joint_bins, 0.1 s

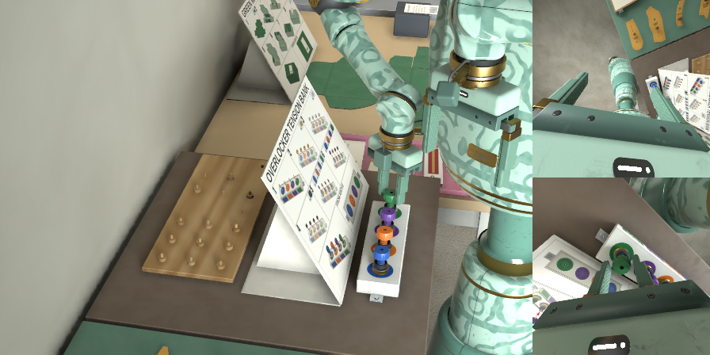R joints -11 63 -70 131 29 -80 -75, 54 -260 78, 0 0 -100, 6 100 0, 38. L joints 115 35 -103 111 -103 102 -139, 389 134 467, 0 0 -100, 0 -100 0, 110. Torso joints 546. Base. Camera 1264 729 1080, -56 -64 -53, -75 66 -1

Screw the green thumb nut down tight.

127 128 129 128 128 128 130 89 128 128 128 128 128 128 128 255 128 128 128 128
